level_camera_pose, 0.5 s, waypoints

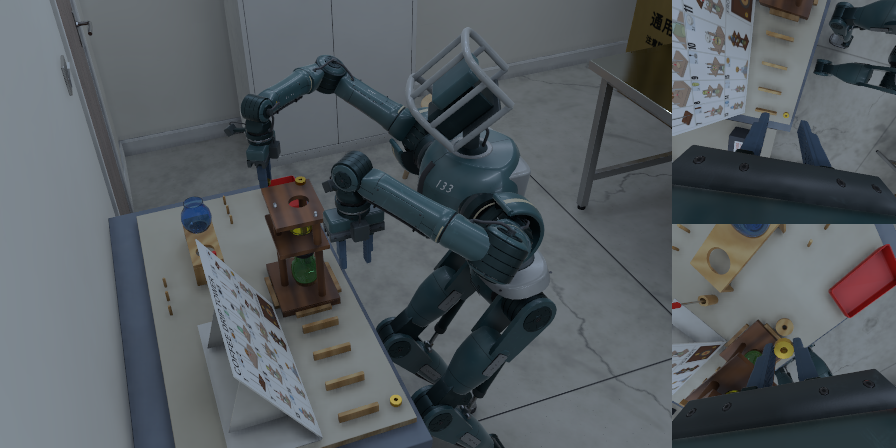R -230 999 1482, -1 100 0, 18 0 98, 26. L -5 913 1059, 0 100 -2, 95 1 32, 41. Base. Camera 1252, -3 61 79, 100 5 0
R442750620499600500518500598026 L499728515500600498595501532041 B500500500

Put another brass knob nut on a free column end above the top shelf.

R448731602499600500496500600021
